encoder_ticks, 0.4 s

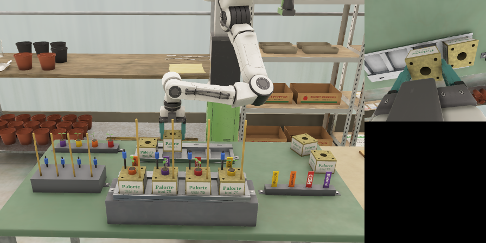R joints -23 52 90 106 -53 -99 -81, 634 -254 101, 0 0 -100, 2 -100 0, 75. Torso joints 584. Base. Camera 1905 -156 738, -91 -4 -41, -5 100 0
1791,2634,3077,3251,1449,920,1125,75,584,0,0,2048

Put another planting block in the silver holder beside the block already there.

1793,2625,3084,3239,1460,933,1131,71,584,0,0,2048
